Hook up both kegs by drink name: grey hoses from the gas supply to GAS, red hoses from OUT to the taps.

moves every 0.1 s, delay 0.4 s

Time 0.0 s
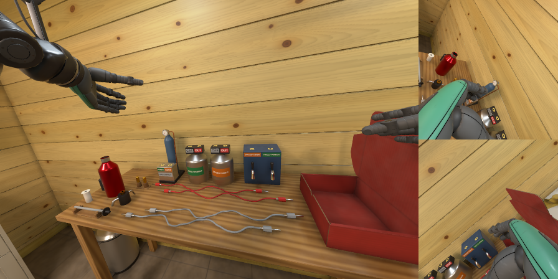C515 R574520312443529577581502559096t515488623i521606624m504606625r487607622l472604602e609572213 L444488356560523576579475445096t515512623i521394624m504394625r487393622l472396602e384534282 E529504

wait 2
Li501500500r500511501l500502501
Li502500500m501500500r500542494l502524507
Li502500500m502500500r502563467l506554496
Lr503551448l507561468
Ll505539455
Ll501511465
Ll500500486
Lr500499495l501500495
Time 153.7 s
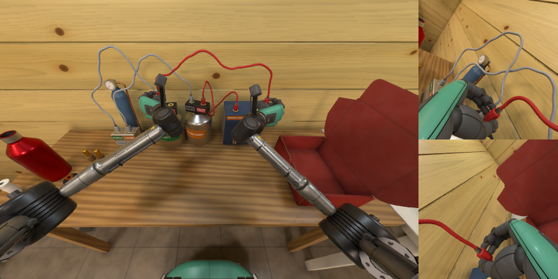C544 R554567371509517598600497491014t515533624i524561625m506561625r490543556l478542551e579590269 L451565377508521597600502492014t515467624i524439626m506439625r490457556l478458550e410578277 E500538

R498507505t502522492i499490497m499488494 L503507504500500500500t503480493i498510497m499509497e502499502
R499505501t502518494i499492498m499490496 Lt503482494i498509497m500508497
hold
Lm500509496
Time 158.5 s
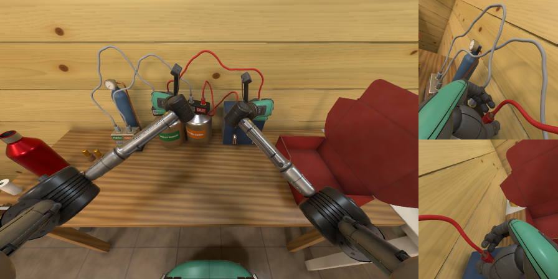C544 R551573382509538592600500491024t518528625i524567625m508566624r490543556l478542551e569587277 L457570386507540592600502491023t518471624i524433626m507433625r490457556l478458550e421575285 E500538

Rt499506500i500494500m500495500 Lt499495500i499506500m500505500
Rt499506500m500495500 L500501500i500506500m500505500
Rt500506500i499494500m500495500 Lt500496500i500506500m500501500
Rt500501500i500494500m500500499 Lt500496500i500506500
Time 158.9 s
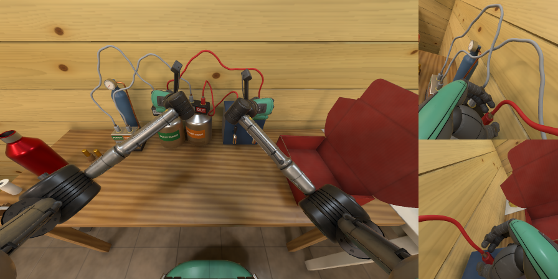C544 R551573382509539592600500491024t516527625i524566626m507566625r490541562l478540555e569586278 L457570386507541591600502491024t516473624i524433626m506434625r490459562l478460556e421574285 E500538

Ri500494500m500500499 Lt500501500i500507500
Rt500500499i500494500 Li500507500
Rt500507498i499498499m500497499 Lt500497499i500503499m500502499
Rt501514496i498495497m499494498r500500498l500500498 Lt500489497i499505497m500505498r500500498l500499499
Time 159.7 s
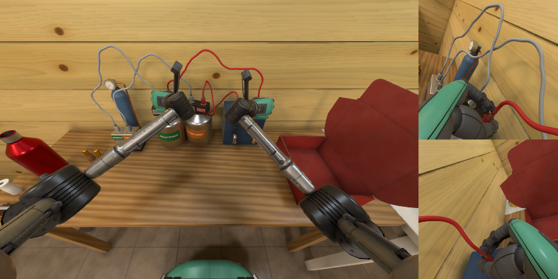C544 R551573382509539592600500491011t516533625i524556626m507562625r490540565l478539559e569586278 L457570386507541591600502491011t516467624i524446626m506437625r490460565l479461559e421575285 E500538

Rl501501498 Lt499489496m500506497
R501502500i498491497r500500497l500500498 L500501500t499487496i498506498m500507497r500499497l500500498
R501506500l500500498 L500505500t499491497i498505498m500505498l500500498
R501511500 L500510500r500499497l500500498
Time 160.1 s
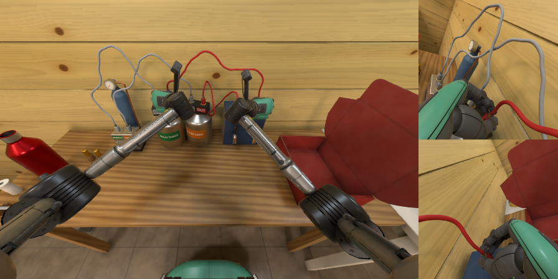C544 R551573382509539592600500491007t517537624i524556625m506561625r490540562l479539556e569586278 L457570386507541591600502491006t517463623i524447625m506439625r490460562l479461556e421575285 E500538

R500516500t499517494m499491497r500501498l500501498 L500515500t498489496m500506498l500499498
R500520501 L501519501t497487496i499507498m499507498r500499498
R500522502 L501522502t496486495i498509497m499508497
R500525503r500501498l500501499 L501525502r500499499l500499499
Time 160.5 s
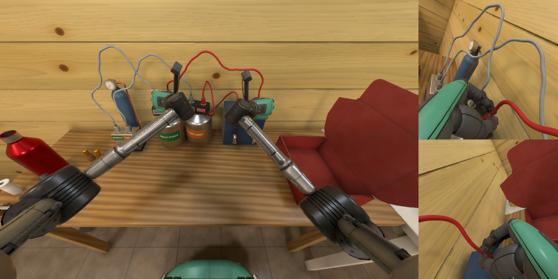C544 R551573382509538592600500491007t519537624i524556626m506561625r490540559l479540554e569586278 L457570387507540591600502491006t519463624i523446625m507438625r490459559l479460553e421575286 E500538

R500528504 L501527503r500499499
R500529504 L501529504
R500504506499500500500r500502499 L500504506499500500500
hold
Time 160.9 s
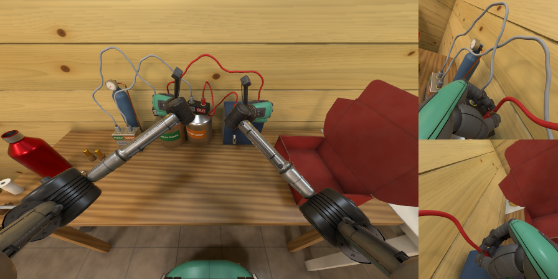C544 R551576383509535593600500491007t526537624i526558626m506560625r490541557l478541552e569588278 L457573387507537592600503491007t525462623i525443626m506438625r490458557l478459551e421577286 E500538

hold
hold
hold
Rt493515494i497489496
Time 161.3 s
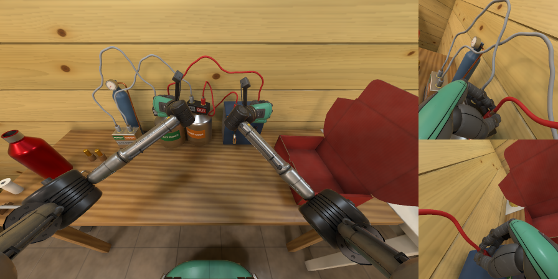C544 R551575383509535593600499490007t526538624i526559627m505560625r490543556l478542551e569588277 L457573387507537592600503491006t522462623i524445626m506438625r490457556l478458551e422577285 E500538

R500504502t496507498i498495499m500496499 L501500502t495490497i499505498m500505498r500500501l500500501
R500503502t501500500i500501500m500499500 L500498501t494504500i500493500m500496500r500501504
Rt500499500m500501500 Lt494517501i501481500m500487500r500503506l501502505
R500502500t500499500i500502500m500502500 L500499499t495521501i501478500m500486500r500501505l501502507
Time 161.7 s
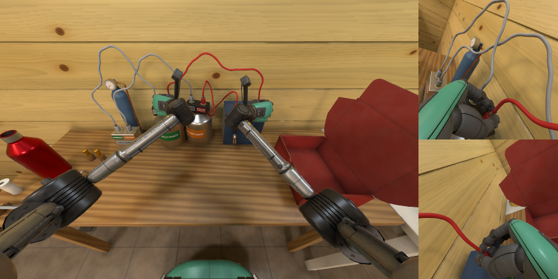C544 R551575382509535593600499490007t526537624i525558626m505560625r490543556l478542551e569587277 L457573387507537592600503491005t521462623i523446626m506438625r490457556l478458551e422577284 E500538

R499500495t499498500i500502500m500502500 L500498494t497520501i500484500m500489501
R498497488t498497500i500503500m500503500 L498495488t499509500m500493501r500500502l500501504
R498492479t493490500i500510498m500509500r500499502l500500502 L497492479t500502500r500500502l500500502e488500493
R497489473t490485500i498514498m500514500r500498506l501498505 L497489472l500500501
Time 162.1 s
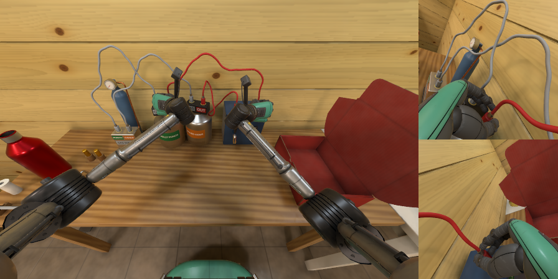C544 R551575382509535593600500491011t527535624i526561627m505562625r490543556l478542551e569588276 L457573387507538592600502491032t516476624i524430626m506428625r490460562l479460556e421577284 E500538

R498490475t492484500i498514499m501515500r500498504l500499503 L498490475m500500499r500500502
R499494483t495490500i499508500m501508500r500497504l501498505e506503495 L499494483m500501500
R500497492t497496500m501502500r500498504e504500499 L500498493m500501500
Rt498499500m500498500 L500500498r500500501
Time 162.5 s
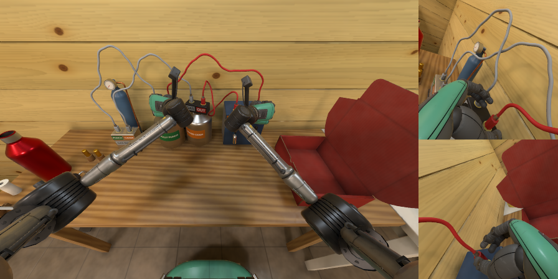C544 R550573374509536593600500491029t521526625i525570625m505571625r490542558l478541553e571590273 L456570379507537592600503491047t515484624i523423626m506422626r490459564l478461559e417578281 E500538

Rl500500502 L500500500
Ri499500500m500499500r500500502
Rr500501501
R500497500499500500500r500501501
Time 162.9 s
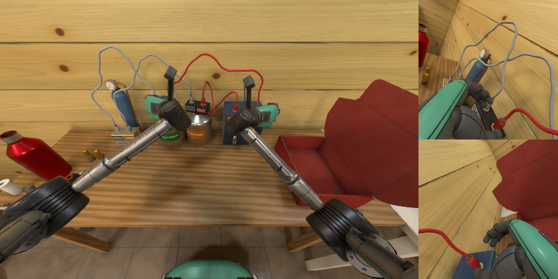C544 R550571369509536593600500491046t516517625i524578625m506578625r490539564l479539558e572591271 L456568374507538592600503491046t515484625i523423626m506423625r490459566l478461559e415578280 E500538

R500494501497500501500r500501501
R500493501496500501500
R500494501496500500500
R500496500498500500500
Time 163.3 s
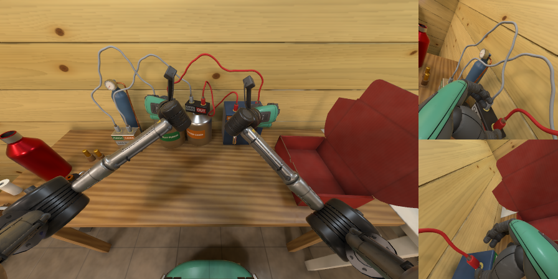C544 R550571370509536593600500491046t515516625i523578625m506577625r490540565l478539559e572590272 L456568374507538592600503491046t515484625i523423626m506423625r490459566l479461559e415578280 E500538

hold
hold
hold
R501502508t500505500i500495500m500495500
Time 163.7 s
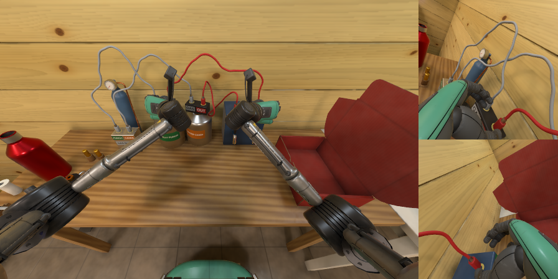C544 R550569370509541591600500491046t515516625i523578625m506577625r490540566l478539559e571589274 L456568374507538592600503491046t515484625i523423626m506423625r490459566l479461559e416578280 E500538

R502504517t500511500i500490500m500490500
R502505522t500503500i500499500m500499500
R502506522t500509498i500497499m500497499r500500498l500500499
R502506519t500502500i500496500m500496500r499500500l501500500
R502506514t500503500i500496500m500496500
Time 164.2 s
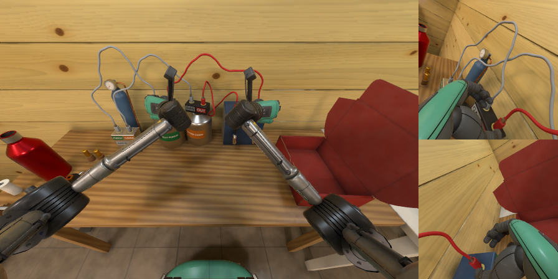C544 R550569371509541591600500491044t515517625i523577625m506576625r490540566l478539559e571589274 L456568374507538592600503491046t515484625i523423626m506423625r490459566l479461559e416578280 E500538

R501504508i500497501m500497501r500500501l500500501
Rt500503500i500499500m500499500
Rt500510498i500495499m500495499r500500498l500500498
Rt500502500i500498500m500498500r500500501l501500500
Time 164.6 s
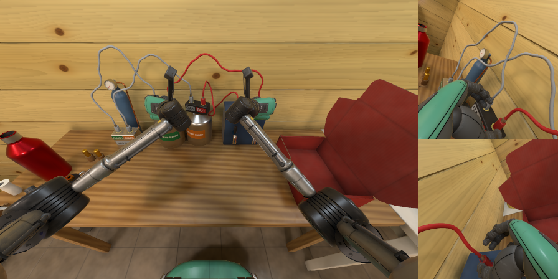C544 R551572381509541591600500491028t515527624i523569625m506569625r490540565l479539559e568586277 L456568374507538592600503491046t515484625i523423626m506423625r490459566l479461559e416578280 E500538

Ri500498500m500498500r500500501
Rt500500501i500497500m500496500r500500501l500500501
Ri500495500m500495500
Rt500504500
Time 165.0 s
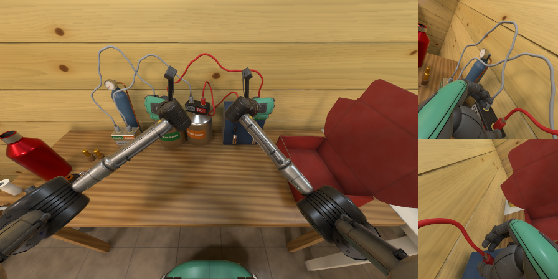C544 R551572382509540591600500491019t515532623i523566625m506565625r490540565l478539559e567586278 L456568374507538592600503491046t515484625i523423626m506423625r490459566l479461559e416578280 E500538

Rt499504500i500496500m500496500
Rt499504500i500495500m500501500
Rt499499500i500495500
Ri500495500
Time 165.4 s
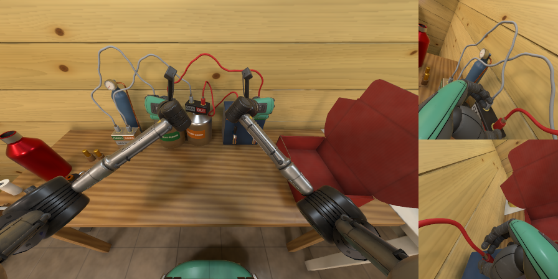C544 R551572382509540591600500491015t516532624i523562625m506561625r490540566l479539560e567586278 L456568374507538592600503491046t515484625i523423626m506423625r490459566l479461559e416578280 E500538

Ri500495500
Ri500495500
Rt500506499i500498499m500498499
Rt501510498i499497498m500495499r500500497l501500497
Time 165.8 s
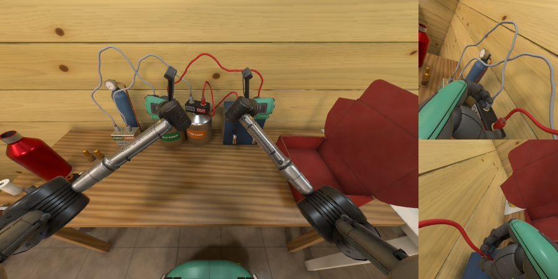C544 R551572382509540591600500491011t515533625i523556625m506562625r490540566l478539560e567586278 L456568374507538592600503491046t515484625i523423626m506423625r490459566l479461559e416578280 E500538

Ri499497498
Rt500509497i499496498m500496499r500500497
Rt500511497i499494498m499495498r500500497l501500498
Rt501512496i498493498m499494498l501500498
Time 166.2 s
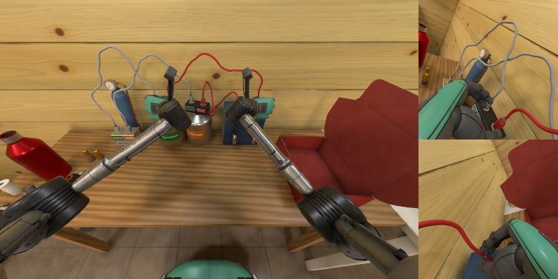C544 R551572382509540591600500491009t515533624i524554626m506561625r490540566l478539560e567586278 L456568374507538592600503491046t515484625i523423626m506423625r490459566l479461559e415578280 E500538

R500501500r500500497l500500498e503498501
R500505500t501512496r500500497l500500498
R500510500l500500498
R500515500t501514495i499493497m500493497r500501497l500501498
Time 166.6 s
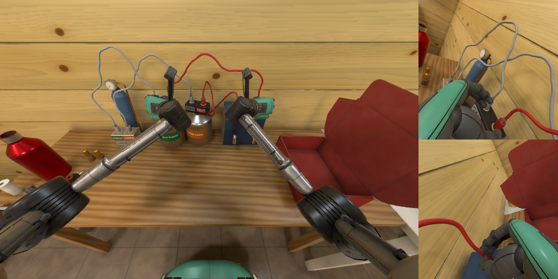C544 R551572382509540591600500491007t516535624i524554625m506560625r490540562l479539556e567586278 L456568374507538592600503491046t515484625i523423626m506423625r490459566l479461559e415578280 E500538

R500518500t499516495i498491497l500501498
R501521501t497517494i498490496m500492497
R501523502r499501499l500501499
R501525502m499492497
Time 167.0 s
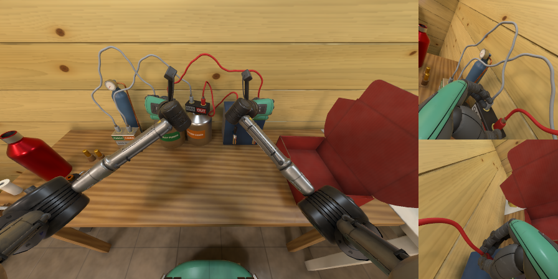C544 R551574382509539591600500491007t519536624i524555626m506560625r490540559l479540553e568586278 L456568374507537592600503491046t515484625i523423626m506423625r490459566l479461559e416578280 E500538

R500526503r500502499l500501499
hold
hold
hold
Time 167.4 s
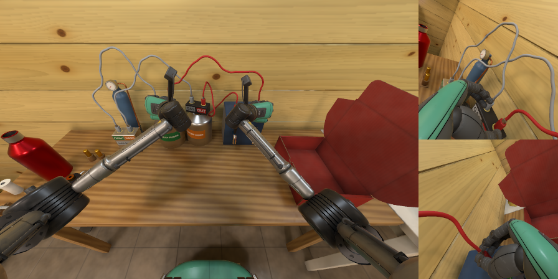C544 R551577383509538592600500491007t526537624i526557626m507559625r490541557l478541551e569588277 L456568374507537593600502491046t515484625i523423626m506423625r490459566l479461559e416578281 E500538

hold
R500506502t493515495m500493497r499501500 L501502505t500497500i500503500m500503500
R500498502t492508497i498495497m500498498r499499502l500499501 L501502507499500500500t500491500i500509500m500509500
R500497502t490493500i499507499m500508500r500499503l501498506 L502503509t500497500i500501500m500501500
R500497500t491483501i499517500m500515501r500498508l501498505 L502502509499500499500t500492499i500504499m500503499r500500499l500500499
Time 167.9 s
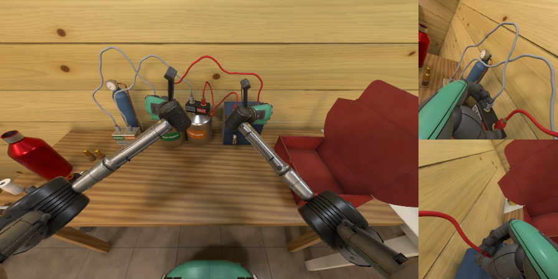C544 R551578383509538592600500491007t526537624i526557626m506559625r490543556l478542551e568588277 L456568374507537592600502491046t515484625i523423626m506423625r490459566l479461559e416578281 E500538

R500496493t492481501i500519500m500515501r500499505l501499507 L501503509498500499500t500497500i500504500m500504500r499500500l501500500
R499494486t495485500i499512500e507502496 L501503510498500499500t500496500m500505500
R497489475500498500500t499495500m500503500r500500502l500500502e512505491 L501503510499500499500t500497500i500504500m500504500r500500501l500500501
R496486466500495500500r500500502l500500501e516508485 L501503510t500495499r501500500l500501500
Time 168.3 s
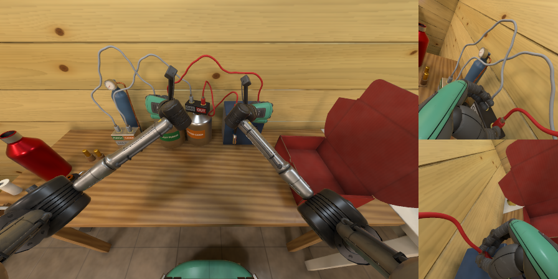C544 R551577382509540591600500491013t521534624i525560625m506563624r490542559l478540554e568588276 L456569376507538592600502491036t515478625i523427626m506427625r490459566l479461559e417578281 E500538

R495487463500490500500r500500502e521510479 L501503508499499500500t501489497i500505498m500505498r500500497l500500498
R494490465500486500500r500500502e526509476 L501503507t500499500i500501500m500501500r500501500l501500500
R494493470500483500500e527506476 L501503507t500496499i500503499m500503499r500500499l500499499
R494494475500483500500e527503476 L501503507t499506502i500498501m500499501r500500502l500500501
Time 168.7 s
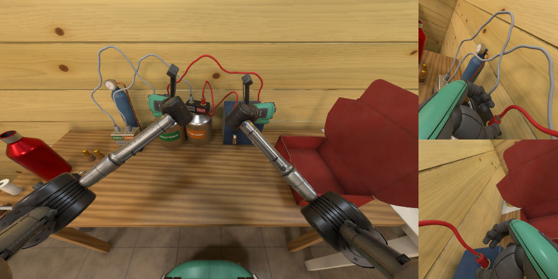C544 R550574376508540591600500492044t514517624i524575626m506575625r490541563l479539559e570589274 L457570380508540591600501491027t515474624i523432625m506432625r490460566l479461559e419578282 E500538

R494495479500484500500e525501478 L501503507m500499501
R494496481500485500500 L500502507
R496497485500489500500 L500502505
R497498490500493500500 L500501503
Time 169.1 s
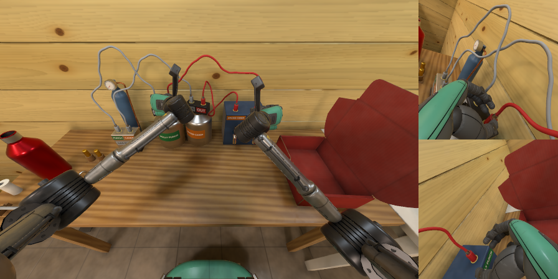C544 R547570362491541591599500510043t515518625i524575626m506575625r490541566l479539560e580592265 L457572383507541591600501492019t515468623i524435625m506435624r490460565l479461559e421577284 E500538

R498499496 L500501502
R499500499500499500500
R500500500
hold
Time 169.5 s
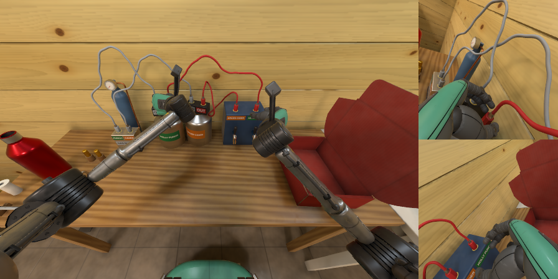C544 R544569353472541587595500531043t515518625i524575626m506575625r490541566l479539560e589593257 L457573386507541591600501492024t515473625i523434625m506434625r490460566l479461559e422577284 E500538

Lt500496500i500502500m500503500
Lt500494500i500505500m500505500
Lt500494500m500505500
Lt500494500i500505500m500501500
Lt500499499i500505500
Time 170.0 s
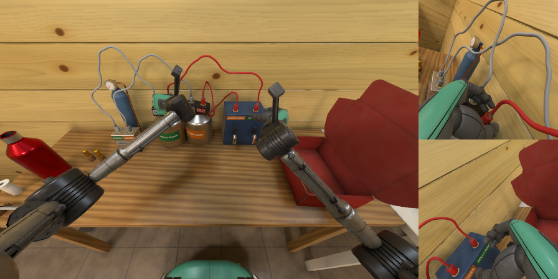C544 R543568352470541586594500533043t515518625i524575626m506575625r490541566l479539560e591592255 L457573387507541591600501492024t515473625i523434625m506434625r490460566l479461559e423577285 E500538

Lt500500499i500505500
Li500505500m500500499
Li500505500
Li500505500
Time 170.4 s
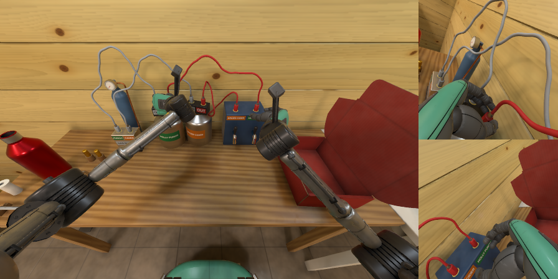C544 R544568352470541586594500533043t515518625i524575626m506575625r490541566l479539560e591592255 L457573387507541591600500492015t515468625i524439625m506437626r490460566l479461559e423577285 E500538

Lt500498499i500501499m500502499
Lt501493498i499502498m500504499r500500498l500500499
L501500499t501492498i499503498r500500497l501500497
Lt501491498m500504499
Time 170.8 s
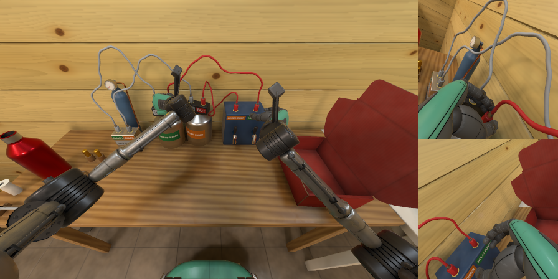C544 R544568352470541586594500533043t515518625i524575626m506575625r490541566l479539560e591592255 L457573387507541591600501492013t515468624i524445626m506436625r490460566l479461559e423577285 E500538

L500500499t501491497i499505498m500505498r500500497l501499497
Lt501490497m499506498r500500497
Lr500500497l500500498
L500501499t501488497i498506498m499507498r500500497l500500498
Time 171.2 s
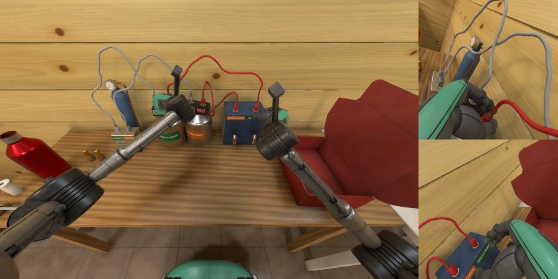C544 R544568352470541586594500533043t515518625i524575626m506575625r490541566l479539560e591592255 L457573387507541591600500492011t515466624i524446625m506437625r490460565l479461558e423577284 E500538

L500504499t501486496i498507498m500507497l500500498
L500508499t501485495m500508497r500499497l500499498
L500512500i499508497m500509497l500499498
L500515500
L500517500i498509497r499499498l500499499e498503498
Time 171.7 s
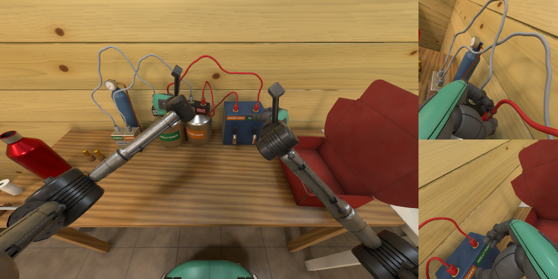C544 R544568352470541586594500533043t515518625i524575626m506575625r490541566l479539560e591592255 L457573387507541591600501492009t516465624i524446625m506437625r490460560l479460554e423577284 E500538

L500519500e498503498
L500520500498500499500
L500521501r500498499
L499501502500500500500
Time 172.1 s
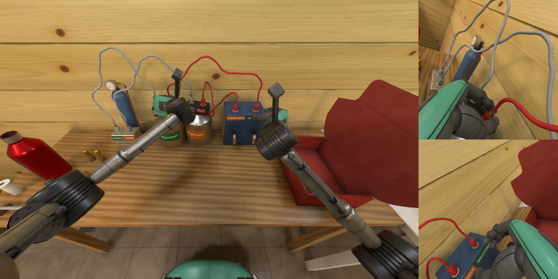C544 R543568352470541586594500533043t515518625i524575626m506575625r490541566l479539560e590593256 L457575387507539592600501492009t520464624i524445625m507437625r490459558l479459552e423578284 E500538

hold
hold
R500499500 L500503500
hold
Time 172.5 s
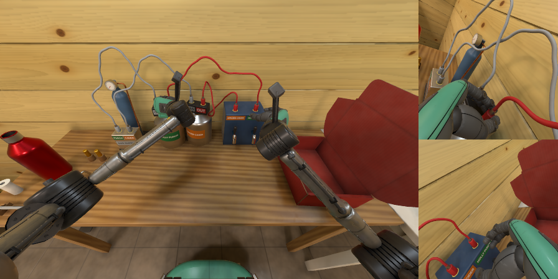C544 R543568352470540586594500533043t515518625i524575626m506575625r490541566l479539560e590593256 L457576388507537592600500492009t522464623i525444626m507436626r490458556l478458551e422578285 E500538

L500503500499500500500
L500502501
L500501501
Lt497486495l500500499
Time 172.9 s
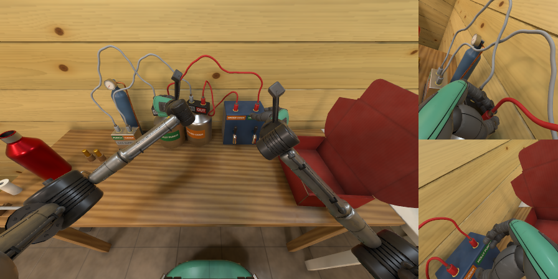C544 R544568352470541586594500533043t515518625i524575626m506575625r490541566l479539560e590592256 L457575387507537592600500492008t520464623i524446626m507437625r490457556l478458551e422577284 E500538

L500500500t497489496i499505497m499506497r500500501l500500501
L500498500t496502500i500493500m500497499r500502504l501502502
Lt496516501i502481500m500488500r500503508l501503505
L499498499t496519501i500478500m500486500r500502505l500501504
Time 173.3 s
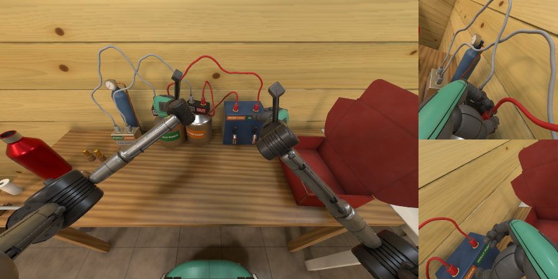C544 R544568352470541586594500533043t515518625i524575626m506575625r490541566l479539560e590592256 L457575387507538592600500492007t520464623i524446626m507437625r490457556l478458551e422577284 E500538

L499497495t498518501l500501503
L498495490t499508500m500492500r500500502
L497493482m500494501l501500502
L496490474r500500502l501500502e486501492
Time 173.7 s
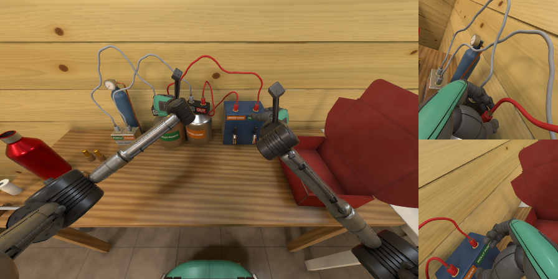C544 R544568352470541586594500533043t515518625i524575626m506575625r490541566l479539560e590592255 L457574387507538592600500492032t516476624i525430625m506429625r490460562l478461555e422577284 E500538

L497490474m500499500r500500502
L498491480m500502500r500500502l500500502
L500496488
L500498495
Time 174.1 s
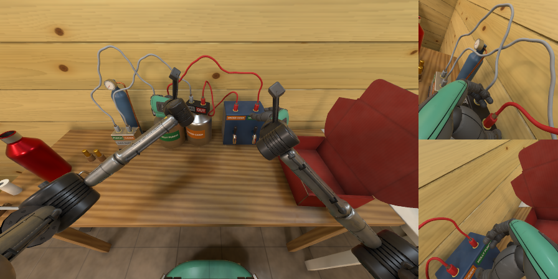C544 R544568352470541586594500533043t515518625i524575626m506575625r490541566l479539560e591592255 L457571380507538592600500492047t515484624i524423625m506421626r490460564l479461558e419578281 E500538

hold
hold
L500500499
L500499493498500500500
